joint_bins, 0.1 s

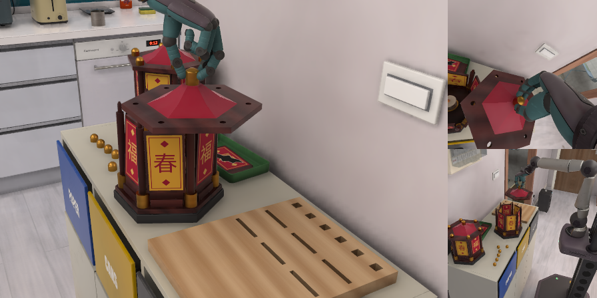R joints 12 4 -4 92 -7 48 12, 529 -130 1220, 0 0 -100, 91 -41 0, 14, tips 15 31 124, 23 59 125, 7 60 125, -10 42 56, -22 41 51. Torso joints 699. Base. Camera 155 -830 1450, 48 77 -42, 85 -52 2

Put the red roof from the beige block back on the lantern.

120 129 133 128 119 130 144 1 128 128 128 128 128 128 128 128 128 128 128 128 128 128 128 128 128 128 128
